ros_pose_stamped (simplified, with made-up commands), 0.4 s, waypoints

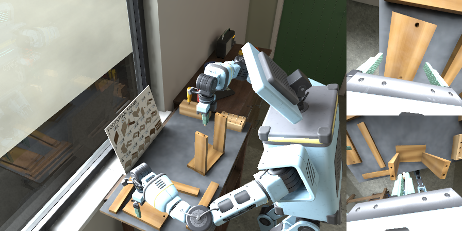R 425 25 1163, 0 -1 -100, 1 -100 1, 6. L 556 391 906, -1 0 -100, -3 -100 0, 110. Base. Camera 37 1063 2078, 37 -69 -62, -89 -45 -4
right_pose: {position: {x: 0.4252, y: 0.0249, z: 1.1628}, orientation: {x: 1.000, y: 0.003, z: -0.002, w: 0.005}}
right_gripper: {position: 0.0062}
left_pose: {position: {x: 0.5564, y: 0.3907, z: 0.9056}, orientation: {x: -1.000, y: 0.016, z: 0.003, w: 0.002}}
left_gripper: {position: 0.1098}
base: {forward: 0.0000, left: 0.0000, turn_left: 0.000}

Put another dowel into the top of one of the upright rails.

right_pose: {position: {x: 0.4098, y: 0.0680, z: 1.1498}, orientation: {x: 1.000, y: 0.003, z: -0.001, w: 0.003}}
right_gripper: {position: 0.0001}
left_pose: {position: {x: 0.5563, y: 0.3907, z: 0.9056}, orientation: {x: -1.000, y: 0.016, z: 0.002, w: 0.002}}
base: {forward: 0.0000, left: 0.0001, turn_left: 0.000}
